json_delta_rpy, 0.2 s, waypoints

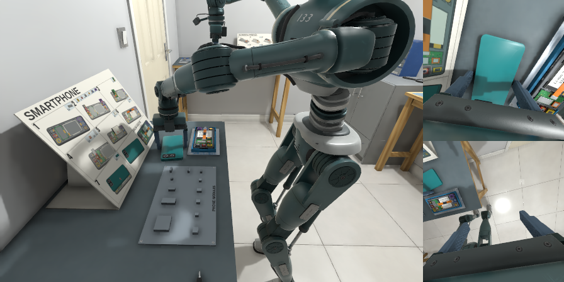R 360 -289 1132, 0 0 -100, 0 -100 0, 110. L 514 40 865, 0 0 -100, -99 -17 0, 88. Base. Camera 347 716 1280, 3 -86 -50, -100 -3 0

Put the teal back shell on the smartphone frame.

{"right": {"position": {"x": 0.0, "y": 0.0, "z": -0.1}}, "left": {"position": {"x": 0.0, "y": 0.0, "z": 0.2}, "rotation": {"roll": 0.0, "pitch": 0.0, "yaw": -0.5}, "grip": 0.68}}
